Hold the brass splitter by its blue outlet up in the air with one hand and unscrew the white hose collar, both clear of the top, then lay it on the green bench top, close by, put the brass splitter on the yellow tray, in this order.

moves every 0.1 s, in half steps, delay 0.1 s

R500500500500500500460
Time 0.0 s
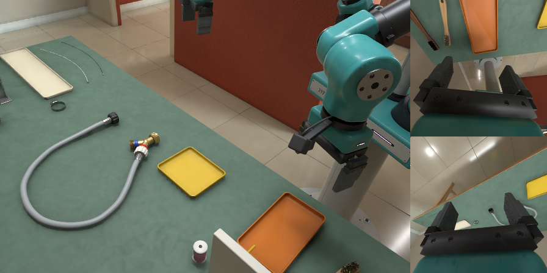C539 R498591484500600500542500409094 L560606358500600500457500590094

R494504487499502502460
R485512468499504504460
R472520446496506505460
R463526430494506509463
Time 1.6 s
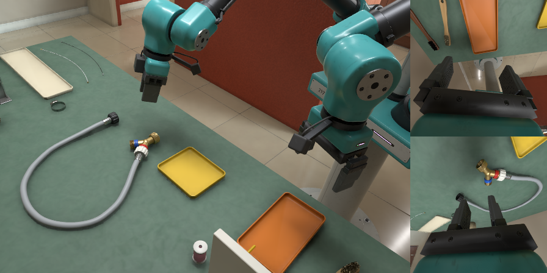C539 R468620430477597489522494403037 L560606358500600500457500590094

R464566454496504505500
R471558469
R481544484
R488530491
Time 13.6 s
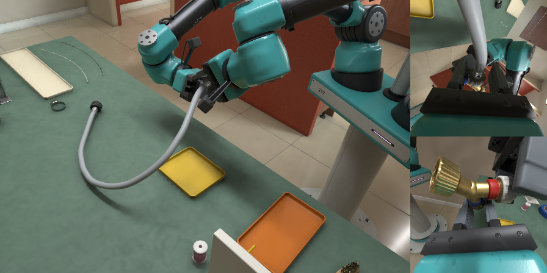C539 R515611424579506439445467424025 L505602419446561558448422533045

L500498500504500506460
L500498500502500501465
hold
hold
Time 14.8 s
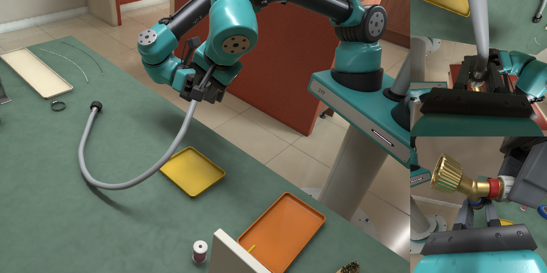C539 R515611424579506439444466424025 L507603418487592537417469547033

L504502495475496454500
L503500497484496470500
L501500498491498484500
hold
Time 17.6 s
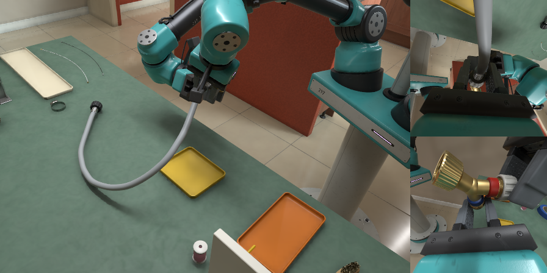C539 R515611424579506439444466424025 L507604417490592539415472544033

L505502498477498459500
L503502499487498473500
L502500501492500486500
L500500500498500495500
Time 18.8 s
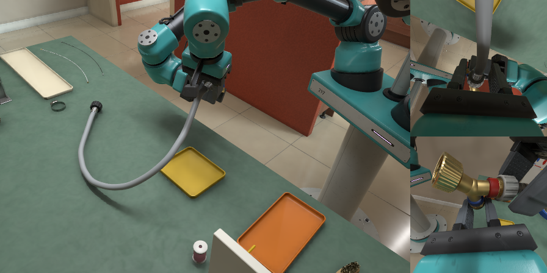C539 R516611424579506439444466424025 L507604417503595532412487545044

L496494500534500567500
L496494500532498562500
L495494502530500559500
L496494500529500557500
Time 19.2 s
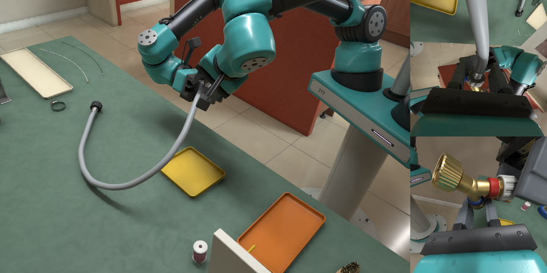C539 R515611424579506439444466424025 L506603418461576552430439536044

L496494499527500556500
L496494499528502554500
L496494499528502554500
L497494501529502557500
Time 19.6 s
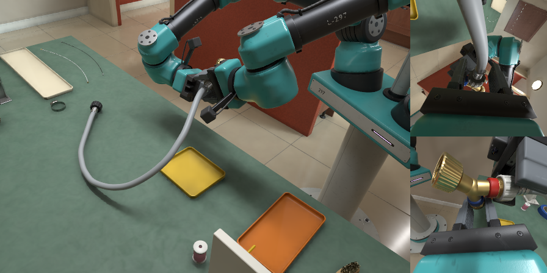C539 R515611424579506439444466424025 L505602418436542565462410521044

L498494499530502559500
L497492497532500562500
L499490497537502570500
L499490497542502583500
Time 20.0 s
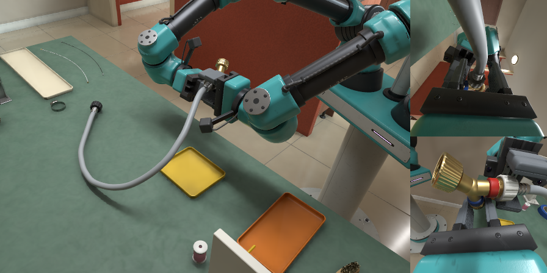C539 R515611424579506439444466424025 L505600418428496570506400500044

L502492494539500580500
L504496495535500565460
L503496497522502543460
L501500498510500519460
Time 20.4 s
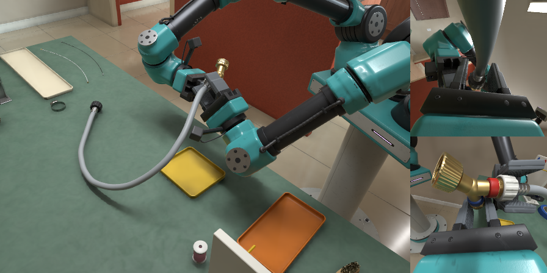C539 R515611424579506439444466424025 L505598418445445563553419476036

hold
L501502498
L500502500495500490500
L498504499487500473500
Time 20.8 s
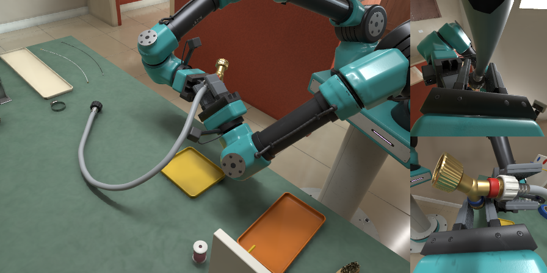C539 R515611424579507439444466424025 L505598418447442561556421475032

L497504501477500454500
L497508501467502436500
L499510502463502425500
L501510503462500421500
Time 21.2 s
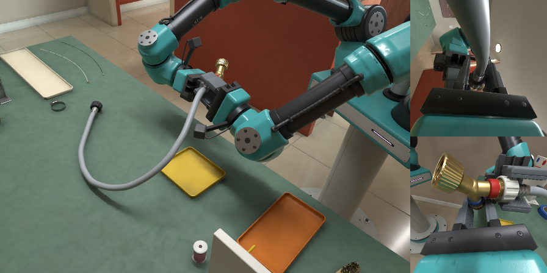C539 R516611424579506439444466424025 L504600418432479570522403492032

L504508501463500425500
L504506500467500436500
L504506500471500441500
L503506499473500444500
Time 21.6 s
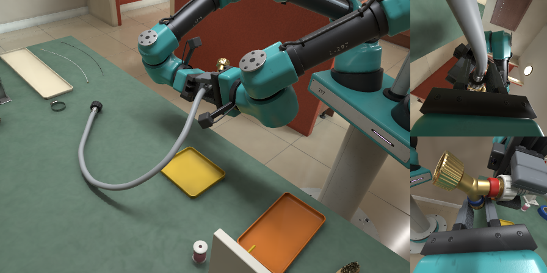C539 R516611424579506439445466424025 L505602418435533568470406518032

L502504501472500446500
L504504501472500446500
L504504500471498443500
L504504500468498438500
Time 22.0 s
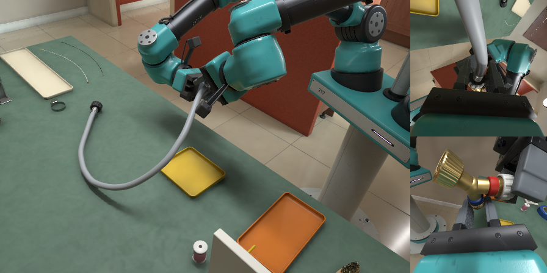C539 R515611424579506439444466424025 L506603417457569558437431535032

L504502500465498435500
L507502498462496431500
L508500497462496431500
L505500498468498440500
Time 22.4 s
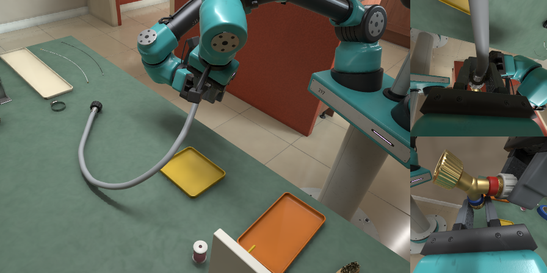C539 R515611424579506439444466424025 L507604417497594535414480547032

L504498500473498453500
L502498501484498470500
L502498501491498484500
R503502499
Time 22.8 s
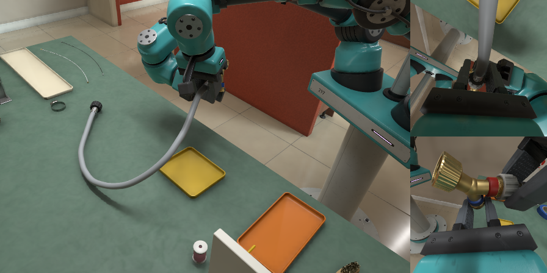C539 R515611424579506439444466424025 L508604416526595520412514546032

L499498502499500497500
hold
hold
L497498503509500516513
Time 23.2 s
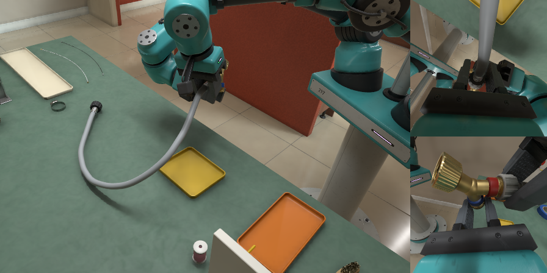C539 R515611424579506439444466424025 L508604416528594519413516546032

L497498503517500533500
L497496503524498548500
L495498502530496559500
L496494500533496564500
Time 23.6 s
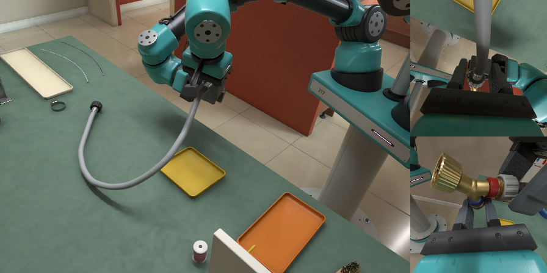C539 R515611424579506439444466424025 L507604417507595529412492546045

L496494500532496566500
L497494501532498566500
L497494501530500561500
L496494500526500553500
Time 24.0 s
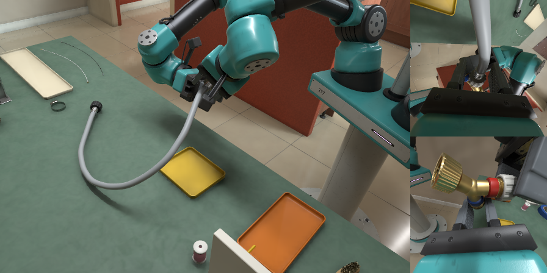C539 R515611424579506439444466424025 L506603417462578550428441537045

L496496499521500540460
L499498497509500521460
L498498499502500505460
L500500500502500501500
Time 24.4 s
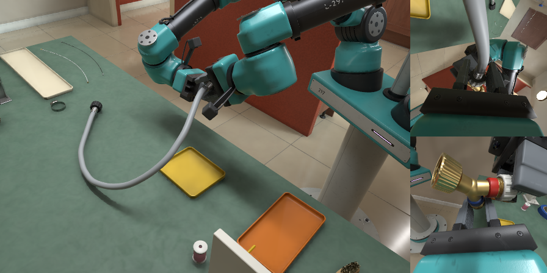C539 R515611424579506439444466424025 L506602417442557559448419527033

L500502500498500493500
L503504499490500477500
L502504501482502459500
L502506501474504445500
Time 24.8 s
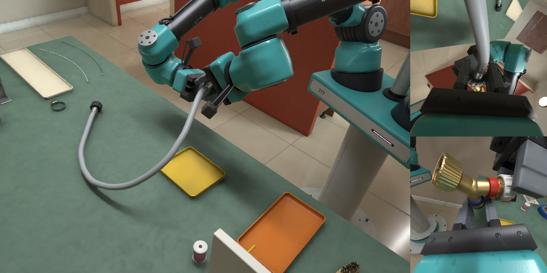C539 R515611424579506439444466424025 L506603417450566556439427531032

L504506500470502439500
L505506498466500433500
L505506498464500428500
L505506498464500432500
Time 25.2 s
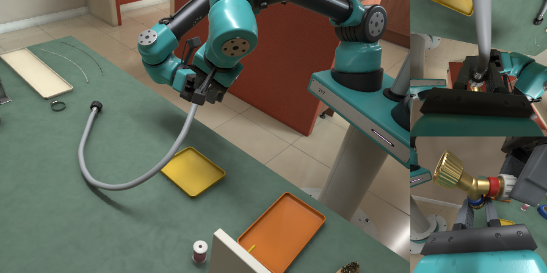C539 R515611424579506439444466424025 L507604417489592539415471544032

L505502498470498445500
L504502500479498461500
L503502499486500475500
L502502501494500487500
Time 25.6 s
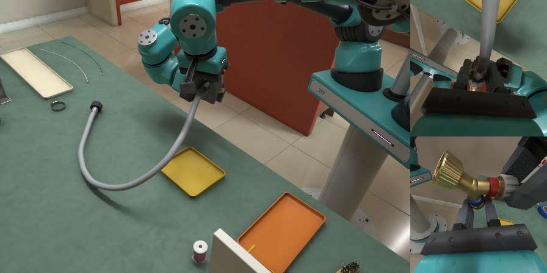C539 R515611424579506439444466424025 L508604416523595521412512545032

hold
hold
L499502502509500516512
L497502503517500533500
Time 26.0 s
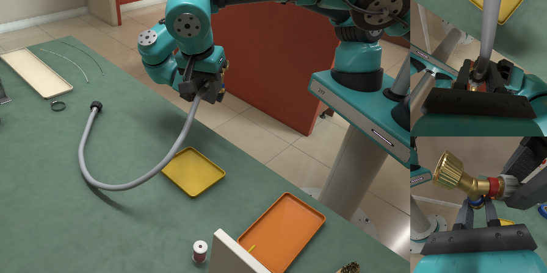C539 R515611424579506439444466424025 L508604416525595520412514545032

L495500502528500550500
L493498502535498563500
L494494500536498568500
L495494502533500564500
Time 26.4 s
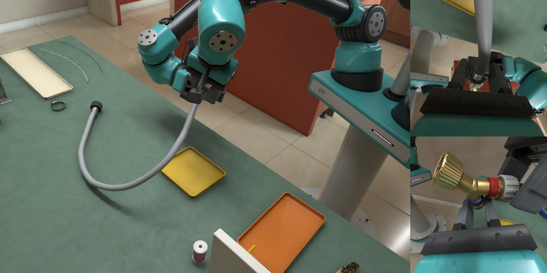C539 R515611424579506439444466424025 L507604417493593537414476544044

L496494500532500560500
L496492500532498560500
L496494500531498557500
L496492500528500554500
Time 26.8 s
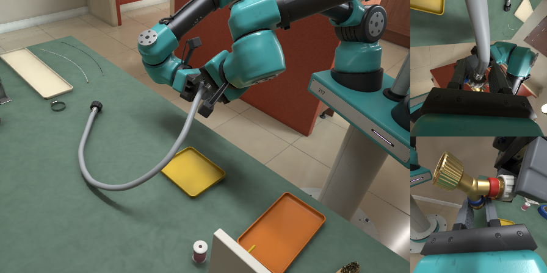C539 R515611424579506439444466424025 L506603417455569557436431532044

L496494499526500553500
L496492499528500554500
L496492500530502559500
L496490500533502564500
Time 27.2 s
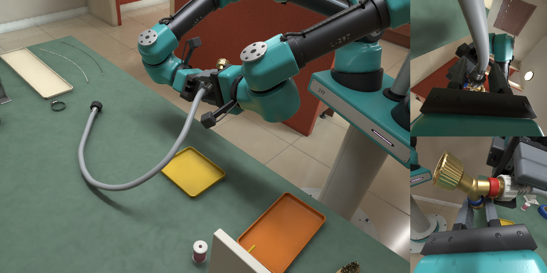C539 R515611424579506439444466424025 L505602418432528568474404513044

L497490497534500567500
L499490497541500576500
L501490496544500584500
L503492493539500576500
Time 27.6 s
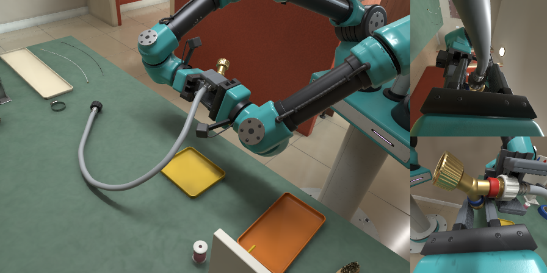C539 R515611424579506439444466424025 L504600418432473568526404487044

L504494495530500561460
L503498497517500534460
L501500498508500514461
hold
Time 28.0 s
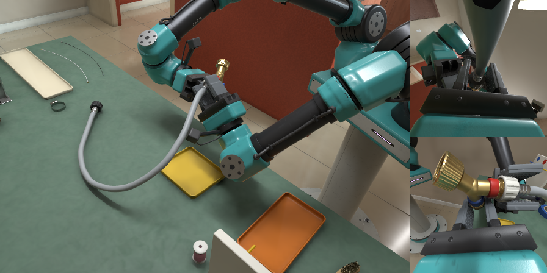C539 R515611424579506439444466424025 L505598417448439560558423472033

L500502500500500500500
L500502500492500486500
L499504502485500468500
L497506501474502447500
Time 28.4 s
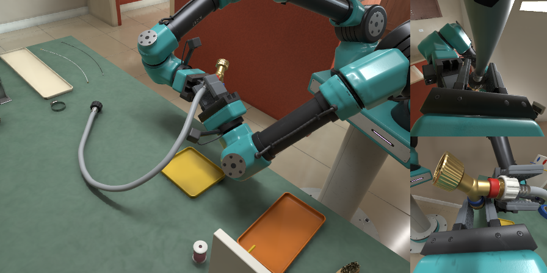C539 R515611424579506439444466424025 L505599418446442561555421474032

L499510502463504430500
L501510503460502422500
L503510503460502422500
L504508501464502428500
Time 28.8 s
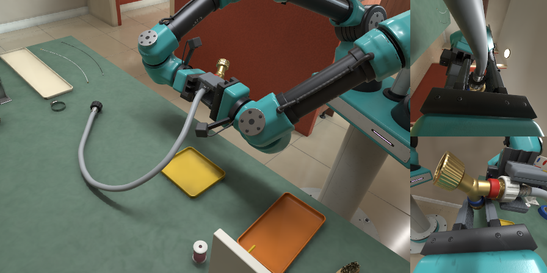C539 R516611424579506440445466424025 L504601418430497571504400499032

L504508500469500436500
L504506500471500441500
L504504501471500443500
L504504501471500443500
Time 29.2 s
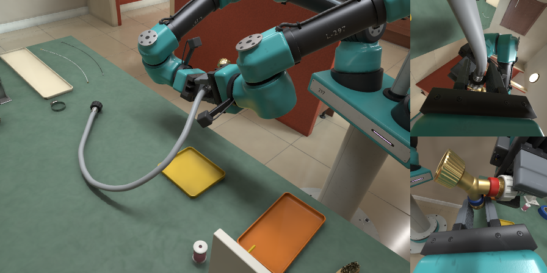C539 R516611424579506440445466424025 L505603417441545567459412523032

L504504501471500443500
L504504500470498441500
L504502500467498437500
L507502498464498432500
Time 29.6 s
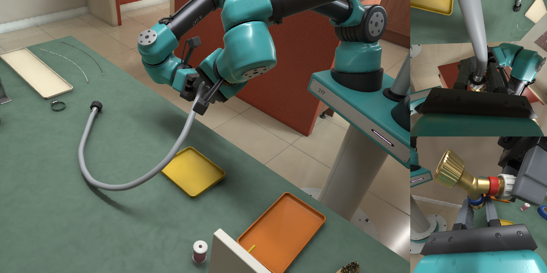C539 R515611424579506439444466424025 L506604417468579552428444540032

L507502498461496429500
L507500498462496433500
L505500498468498444500
L504500500479498460500
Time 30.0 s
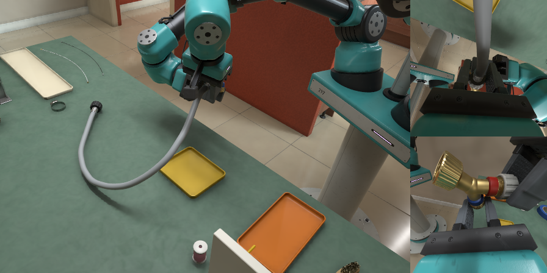C539 R515611424579506439444466424025 L508604416512595528412497548032

L502500501488498476500
hold
L499498502499500497500
hold
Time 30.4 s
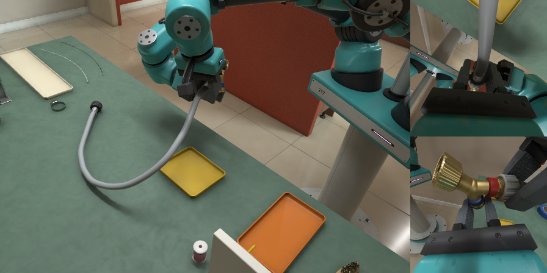C539 R515611424579506439444466424025 L508604416526594521413514547032

hold
L499498504509500514513
L497498503517500533500
L496496500525498551500
L495498502530498561500
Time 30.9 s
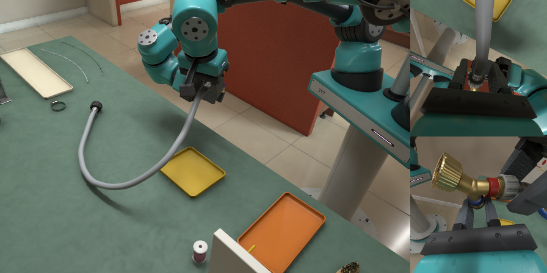C539 R515611424579506439444466424025 L508604416515595526412501547045

L496494500532498566500
L495494502531498564500
L496494500530498561500
L495492502530500559500
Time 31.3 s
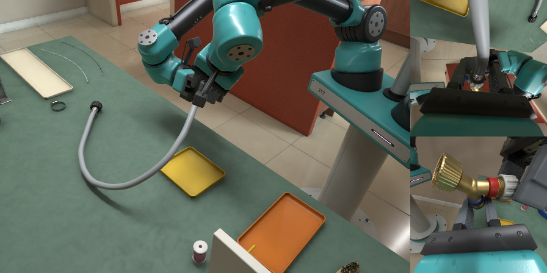C539 R515611424579506439444466424025 L506604417472584546423452541045

L496492500529502557500
L497494501528502554500
L498494499528502554500
L496492499528502554500
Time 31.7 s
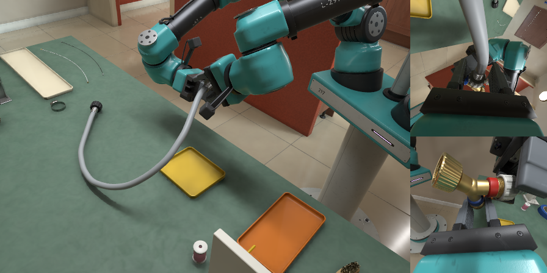C539 R515611424579506439444466424025 L506603418443554561451417528045

L496492500529502557500
L496492500530502559500
L497490497533502563500
L499490497538504573500
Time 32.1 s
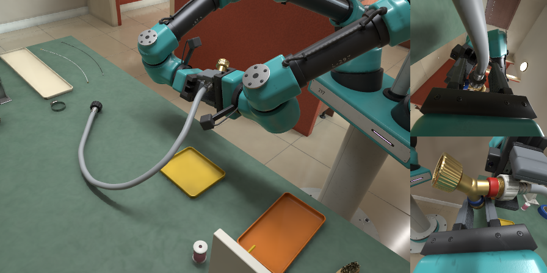C539 R515611424579506439444466424025 L505601418429514569490401509045

L501490496542504583500
L502492494540502578500
L504494495533502564460
L503498497521500540460
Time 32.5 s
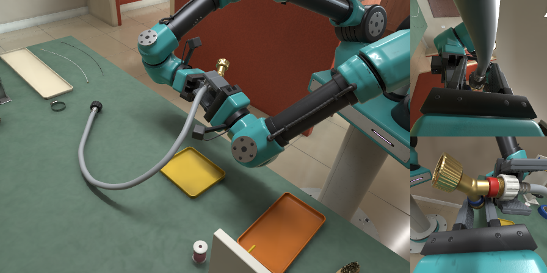C539 R515611424579506439444466424025 L505599418437463568537409485045

L503500499510500517461
hold
hold
L499502502494500489500
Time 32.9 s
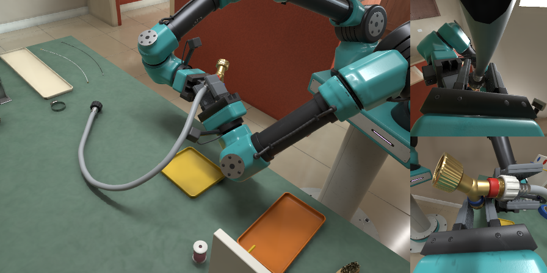C539 R515611424579507439445466424025 L505598417449441562558423474032

L497504501485500473500
L497506501476500452500
L499508502468500434500
L501510503462500423500
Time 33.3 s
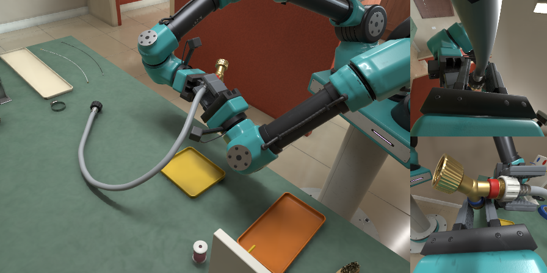C539 R515611424579506439444466424025 L504599418438458567541411483032

L501512503461500420500
L504510501464500428500
L504508501468500438500
L504506501471500441500
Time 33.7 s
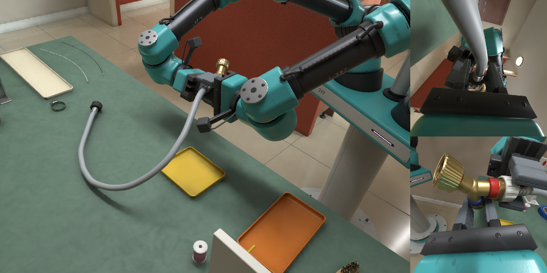C539 R516611424579506439445466424025 L504601418431517571487401510032

L504506501473500444500
L504504501472500446500
L504504501471500443500
L504504500470498441500
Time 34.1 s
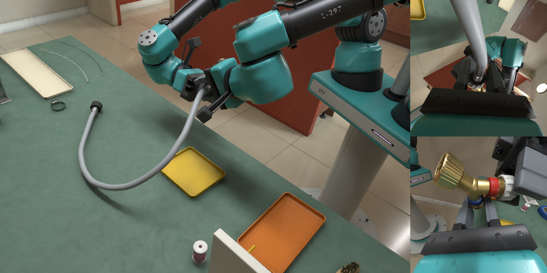C539 R516611424579506439444466424025 L505603417447557563449420530032

L504504500468498440500
L507504498465498435500
L507504498460496428500
L507502498461496431500
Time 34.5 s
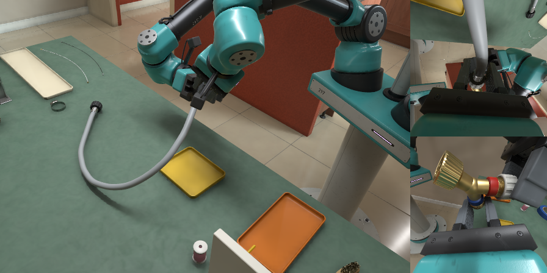C539 R515611424579506439444466424025 L506604416475584548423453543032

L507500498467498442500
L504500500476498456500
L502500501485498473500
L502500501492498486500
